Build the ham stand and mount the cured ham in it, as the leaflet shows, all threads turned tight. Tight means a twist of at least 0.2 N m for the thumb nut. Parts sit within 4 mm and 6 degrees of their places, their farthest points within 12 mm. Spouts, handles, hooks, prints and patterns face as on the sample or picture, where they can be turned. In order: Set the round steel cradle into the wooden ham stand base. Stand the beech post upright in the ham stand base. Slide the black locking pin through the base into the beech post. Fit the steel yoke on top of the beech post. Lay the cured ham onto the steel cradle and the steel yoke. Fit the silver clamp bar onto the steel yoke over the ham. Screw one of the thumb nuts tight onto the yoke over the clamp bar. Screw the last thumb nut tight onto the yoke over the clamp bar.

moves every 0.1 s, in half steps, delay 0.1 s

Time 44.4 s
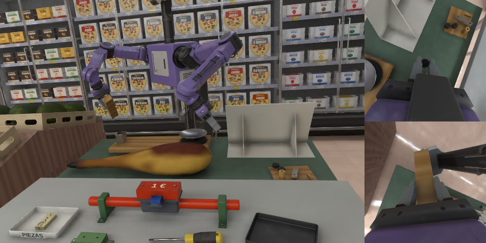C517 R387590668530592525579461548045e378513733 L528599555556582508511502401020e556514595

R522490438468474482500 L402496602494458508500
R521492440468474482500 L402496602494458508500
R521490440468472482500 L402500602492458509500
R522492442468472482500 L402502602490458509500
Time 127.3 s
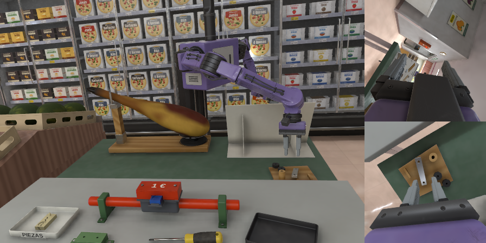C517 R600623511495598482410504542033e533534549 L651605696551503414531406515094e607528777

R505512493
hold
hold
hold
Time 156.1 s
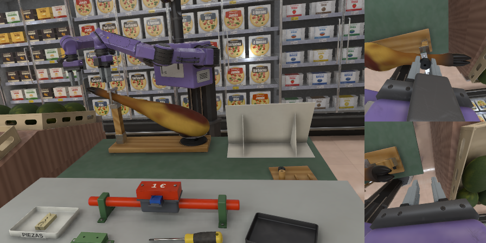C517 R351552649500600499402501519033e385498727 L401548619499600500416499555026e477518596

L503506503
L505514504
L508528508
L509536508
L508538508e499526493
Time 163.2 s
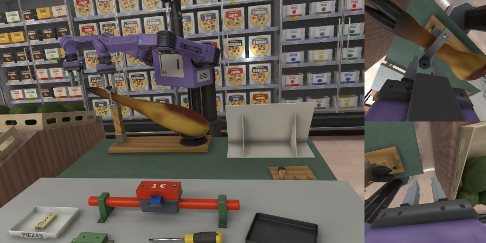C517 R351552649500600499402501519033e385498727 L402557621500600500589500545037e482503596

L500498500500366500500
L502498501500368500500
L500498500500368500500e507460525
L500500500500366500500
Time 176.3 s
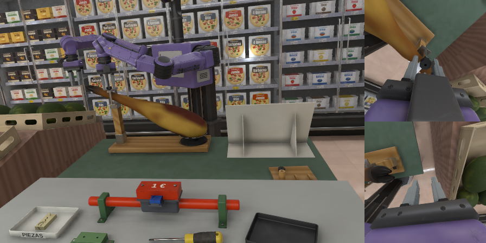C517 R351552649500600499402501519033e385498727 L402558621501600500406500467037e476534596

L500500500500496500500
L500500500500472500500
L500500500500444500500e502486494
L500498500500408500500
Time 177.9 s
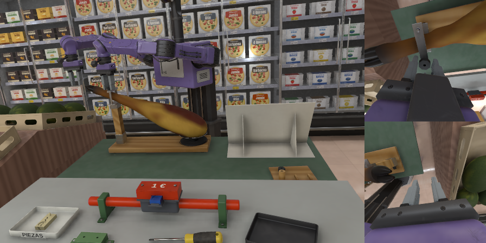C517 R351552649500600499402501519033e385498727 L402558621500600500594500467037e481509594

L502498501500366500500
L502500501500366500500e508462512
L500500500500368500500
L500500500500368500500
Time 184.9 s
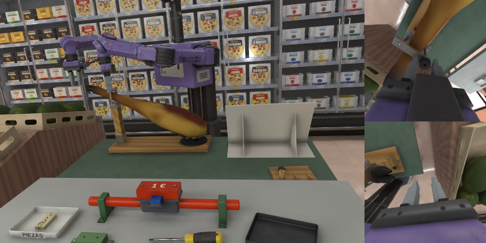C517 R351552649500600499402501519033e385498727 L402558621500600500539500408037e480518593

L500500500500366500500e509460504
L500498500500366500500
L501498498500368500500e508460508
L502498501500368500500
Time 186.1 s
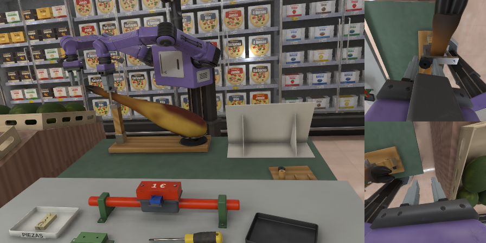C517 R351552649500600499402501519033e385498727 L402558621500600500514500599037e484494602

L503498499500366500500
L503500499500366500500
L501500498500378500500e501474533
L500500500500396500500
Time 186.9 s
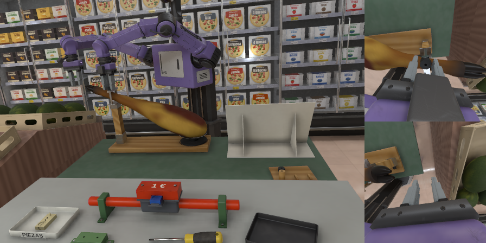C517 R351552649500600499402501519033e385498727 L402558621500600500410500544037e484486611

L500500500500500500483
hold
hold
hold
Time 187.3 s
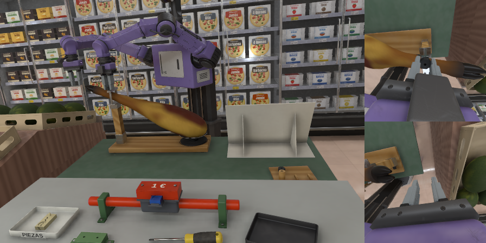C517 R351552649500600499402501519033e385498727 L402558621500600500410500543027e484486611

L503500499500514500500
L503500499500540500490
L503502499500574500500e501516472
L503502499500604500500
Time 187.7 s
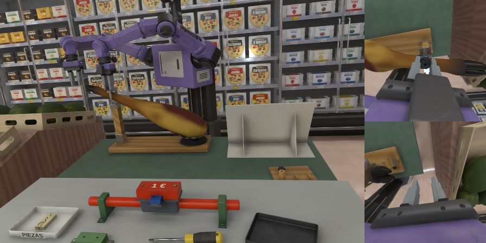C517 R351552649500600499402501519033e385498727 L402558621500600500417500556026e484486610

L503502499500624500500
L501502498500632500500e499536461
L501502498499634502500
L501502498499634502500
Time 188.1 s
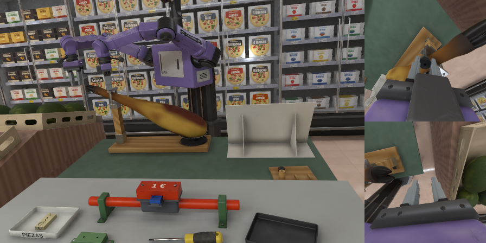C517 R351552649500600499402501519033e385498727 L402558621501600501487500599026e483493602

L500502500499636502500e498538469
L500502500499636502500
L500502500499634502500e497544471
L500502500498634504500
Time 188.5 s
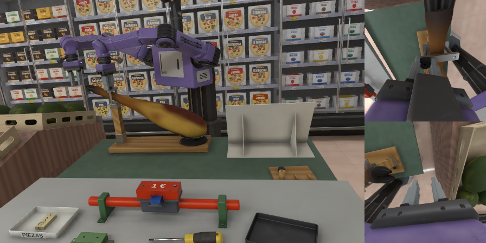C517 R351552649500600499402501519033e385498727 L402558621501600501565499576026e483500598

L500502500498624504500
L500502500498606504500e499536482
L500502500498574504500
L498502499498540504500
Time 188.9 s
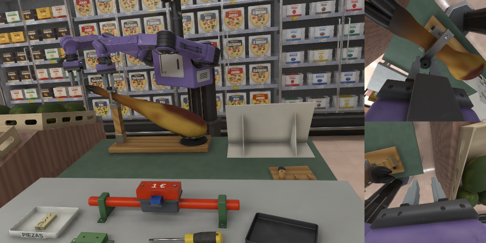C517 R351552649500600499402501519033e385498727 L403558621501600501597499523026e482504595

hold
hold
hold
L498502499498522504500
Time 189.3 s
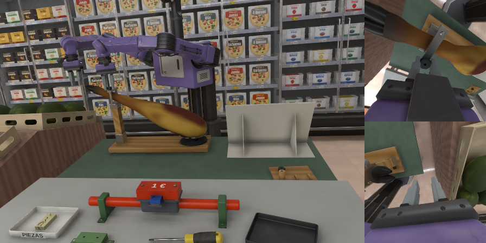C517 R351552649500600499402501519033e385498727 L403558621501600501599499512026e482507595

L498502499498548504500
L498502499498584504500e498528488
L498502499501610503500
L500502500501626503500e495548487
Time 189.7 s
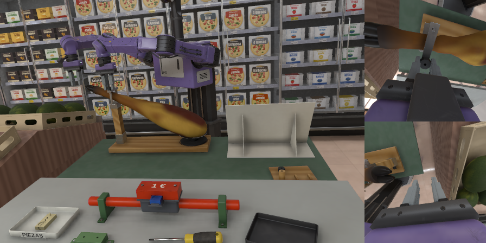C517 R351552649500600499402501519033e385498727 L403558621501600500595499469026e481510594

L499502502501628503500
L499502502501608503500
L499502502501582503500
L500502500501548503500
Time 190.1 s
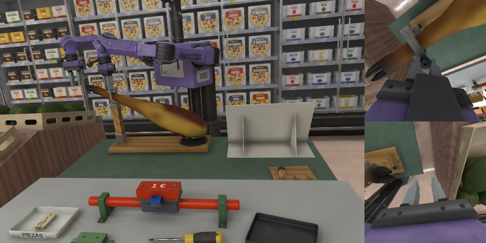C517 R351552649500600499402501519033e385498727 L402558621501600500558499419026e480515593

hold
hold
hold
L500502500501508503500e502514494
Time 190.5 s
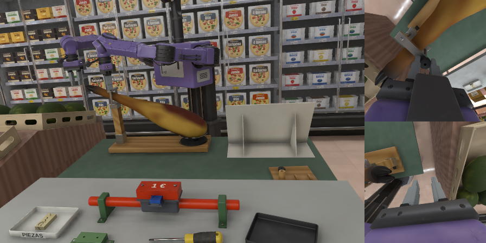C517 R351552649500600499402501519033e385498727 L403558621501600499545499411026e480517593

L499502502501524503500
L499502502502560501500
L499502502502598501500e498538499
L500502500504624502500
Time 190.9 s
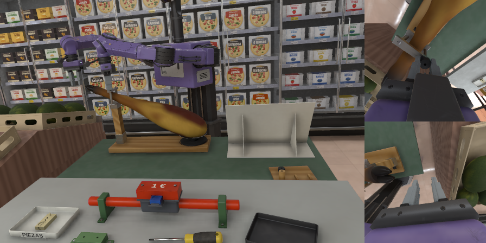C517 R351552649500600499402501519033e385498727 L402558621501600499515499401026e479520593

L500502500504632502500e492550503
L500502500502634501500
Re500500500 L500502500502628501500e491548511
L500502500502596501500
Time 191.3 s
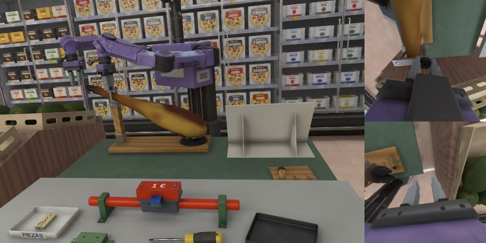C517 R351552649500600499402501519033e385498727 L402558621501600499446499416026e478526594

L500500500502558501500
L500500500502526501500
hold
hold
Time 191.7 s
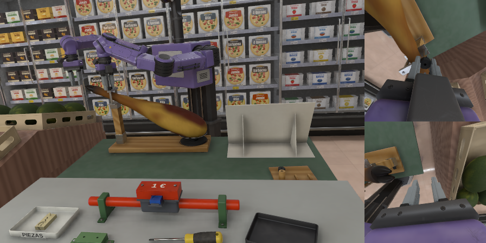C517 R351552649500600499402501519033e385498727 L402558621500600499420500440026e477531595

hold
L500500500502500501511
hold
hold
hold
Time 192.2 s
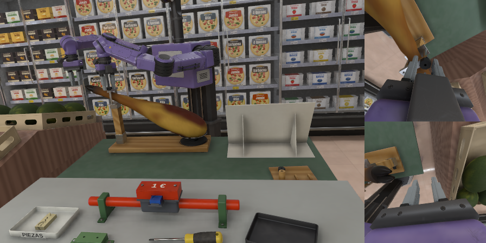C517 R351552649500600499402501519033e385498727 L402558621500600499420500441037e477531595

L502500501500496500500
L502500501500490500500
L502500501500462500500
L500500500500422500500e505478493
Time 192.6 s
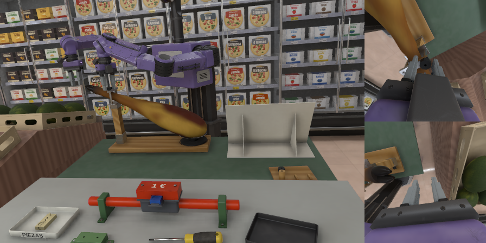C517 R351552649500600499402501519033e385498727 L402558621500600500421500439037e477531595

L500500500500388500500
L500500500500372500500e508464492
L500500500500366500500
L500500500502366501500
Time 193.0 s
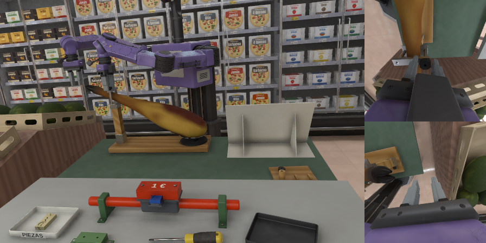C517 R351552649500600499402501519033e385498727 L402558621500600500478500402037e478524593

L501498498500366500500e514456493
L501498498500366500500
L502498501500366500500e509462499
L500500500500366500500
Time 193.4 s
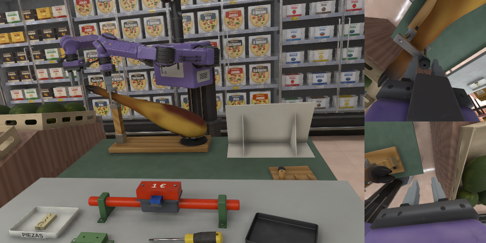C517 R351552649500600499402501519033e385498727 L402558621500600500558500418037e480515593

L500500500500366500500
L500500500500366500500e508456508
L500498500500366500500
L502498501500368500500e508460512
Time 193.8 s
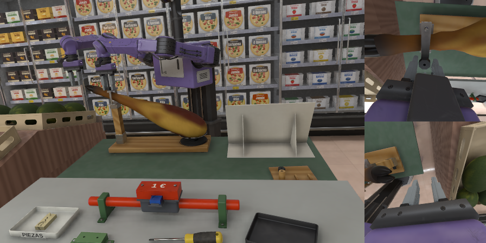C517 R351552649500600499402501519033e385498727 L402558621500600500598500478037e481509593

L500498500500366500500
L502500501500366500500e506460518
L500500500500366500500
L500500500500368500500e504462521
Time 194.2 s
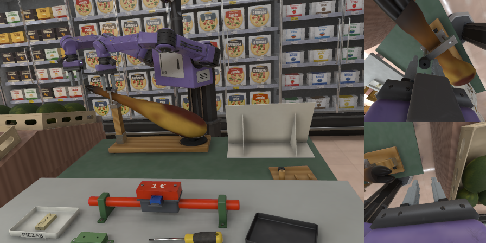C517 R351552649500600499402501519033e385498727 L402558621500600500575500566037e483500597

L500498500500366500500
L500498500500366500500e503464528
L502500501500366500500
L500500500500366500500
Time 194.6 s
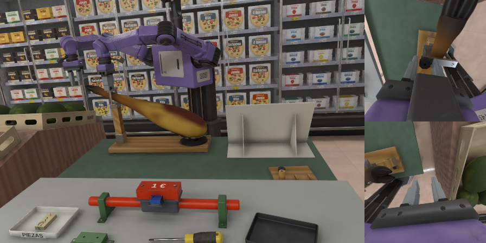C517 R351552649500600499402501519033e385498727 L402558621500600500513500599037e483494601

L500498500500388500500e503472529
L500498500500426500500
L500500500500464500500
L501500498500486500500
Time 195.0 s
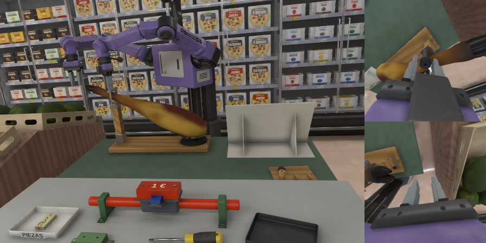C517 R351552649500600499402501519033e385498727 L402558621500600500445500584037e484489606

hold
hold
L502500501500500500483
hold
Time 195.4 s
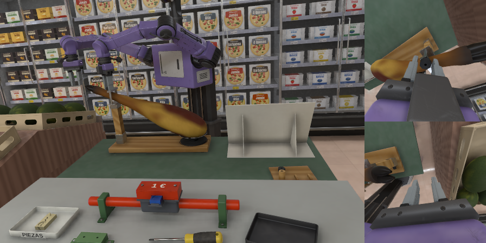C517 R351552649500600499402501519033e385498727 L402558621500600500440500580037e484489607

hold
hold
L500500500500512500500
L500500500500534500490
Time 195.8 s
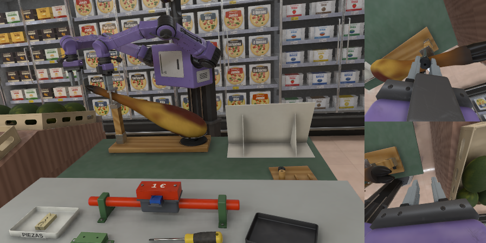C517 R351552649500600499402501519033e385498727 L402558621500600500441501581027e484489607

L500500500500564500500
L502500501502598501500e500526470
L500500500500620500500
L500500500500632500500e500540463
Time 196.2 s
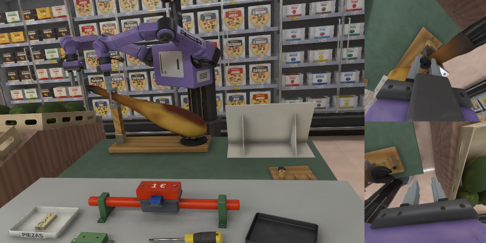C517 R351552649500600499402501519033e385498727 L402558621500600500480500598026e484491604

L501500498499620502500
L501500498499598502500
L501500498499566502500
L501500498499538502500
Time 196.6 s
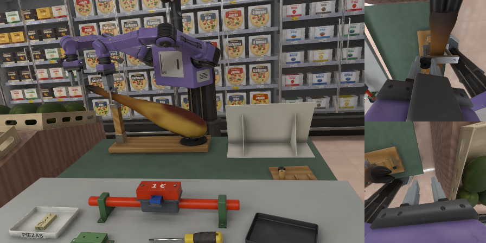C517 R351552649500600499402501519033e385498727 L402558621501600501546499589026e483497599

hold
hold
hold
L502500501499502502515
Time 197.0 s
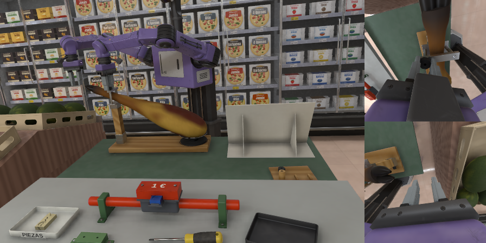C517 R351552649500600499402501519033e385498727 L402558621501600501554499584026e483498598

L502500501500500500500
hold
hold
hold
hold
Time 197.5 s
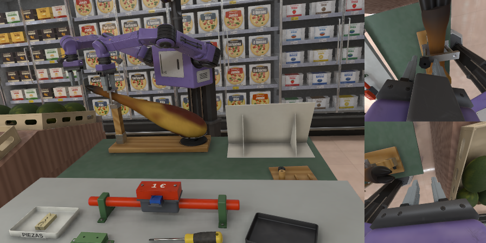C517 R351552649500600499402501519033e385498727 L402558621501600501554499584041e483498598

hold
L500492500
L500482500
L500466500
L500458500e504488506
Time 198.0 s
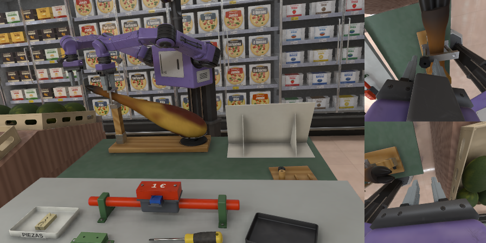C517 R351552649500600499402501519033e385498727 L402556621501600501554499584041e483497599

L500460500e502490505
L500470500e500494504
L500482500
hold
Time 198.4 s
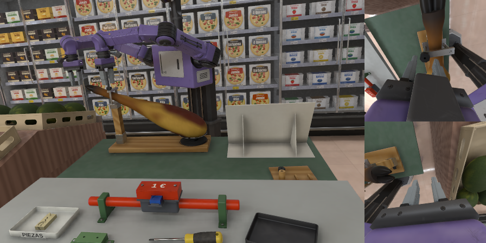C517 R351552649500600499402501519033e385498727 L402550621501600501554499584041e483496600

hold
hold
hold
L501500503502500501500
L502500512506500501500
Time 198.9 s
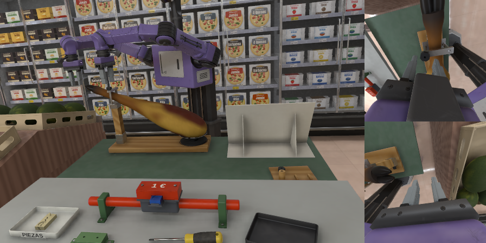C517 R351552649500600499402501519033e385498727 L402549621501600501554499584041e483496600

L501500524514500502500e503498497
L498498540523502503500e506498496
L496494555532502507500e507496494
L497490568540504508500e510496491
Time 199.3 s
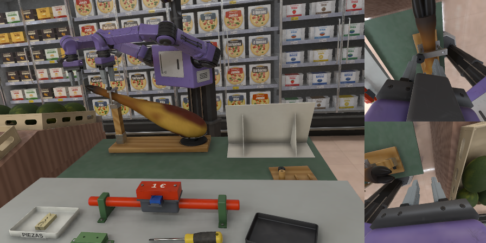C517 R351552649500600499402501519033e385498727 L402549627499599513555490583041e484495599

L494482580547502511500e514494488
L491470587553502514500e514494487
L486454594560498517500e515494485
L483440597566494519500e518494484
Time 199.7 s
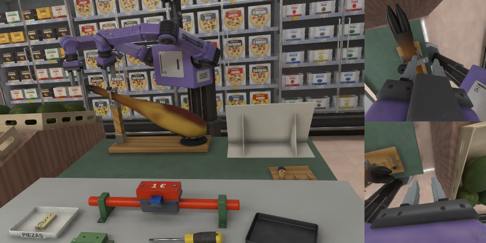C517 R351552649500600499402501519033e385498727 L401546640493592539557472577041e486494598

L473422593570488523500e521494481
L467408584574482525500e522494479
L457394566575474528500e525494478
L447386543573464527500e526494479
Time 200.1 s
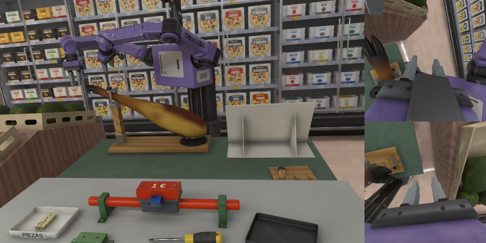C517 R351552649500600499402501519033e385498727 L395529658474561575557447563041e490493594

L439382515572454524500e529494478
L432388486568444520500e529494478
L427402452564434514500e532494477
L427428421557426505500e534494475
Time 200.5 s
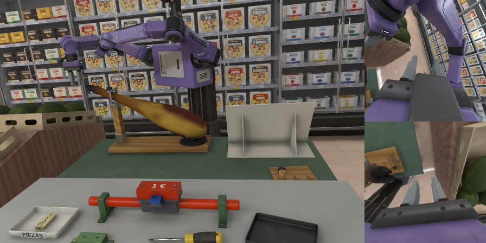C517 R351552649500600499402501519033e385498727 L385512659447527581548431554041e494492592

L435458392549420492500e534494475
L448494371539416480500e537494474
L470530355532416466500
L498564347528418453500e547498472
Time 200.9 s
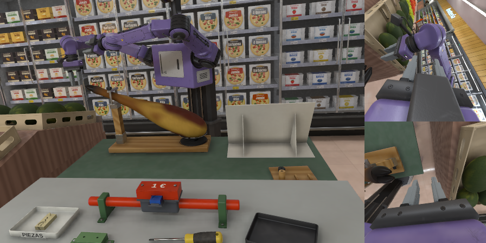C517 R351552649500600499402501519033e385498727 L373506637412513546512413548041e501490587

L528584342526420444500e552500470
L562598344527424436500e560502467
L593598348531428433500e568500468
L619594353533428433500e575502467
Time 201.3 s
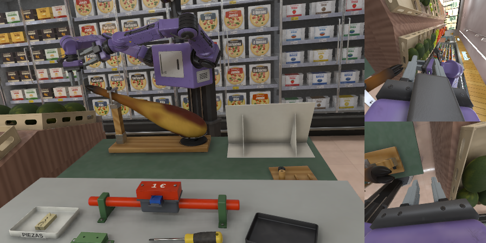C517 R351552649500600499402501519033e385498727 L379520612408537511468410530041e508490583

L640584364536428437500e581506469
L655572375536426441500e585510469
L666564390538426447500e588516472
L671554405536426452500e588520477
